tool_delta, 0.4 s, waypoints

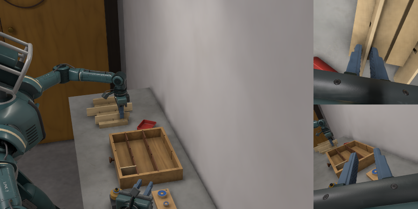R -48 888 1067, 32 0 95, 95 0 -32, 30. L -195 1047 1822, -1 100 0, -26 0 97, 16. Base. Camera 1096, 0 48 88, 100 1 0

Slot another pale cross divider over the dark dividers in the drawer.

R500500500 L500500501500500500484 B500500500
